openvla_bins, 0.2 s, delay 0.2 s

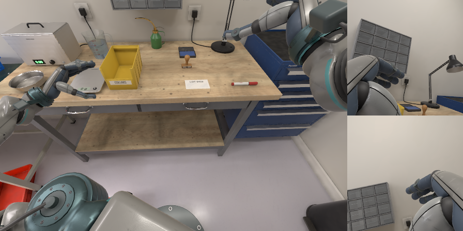R 139 -215 276, -63 -38 68, 46 -89 -6, 93, tips 15 -10 122, 21 103 119, 4 105 123, -13 105 119, -28 101 98. L -282 -123 475, 90 -3 44, 3 100 -1, 93, tips 15 10 122, 21 -103 119, 4 -105 123, -13 -106 119, -28 -102 98. Camera 626, 0 -63 -77

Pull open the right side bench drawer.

127 133 141 128 133 126 208 128 137 128 128 120 130 128 119 128 128 119 128 128 122 131 128 128 128 128 128 128 255 128 128 128 128 128 128 128 128 128 128 128 128 128 128 128
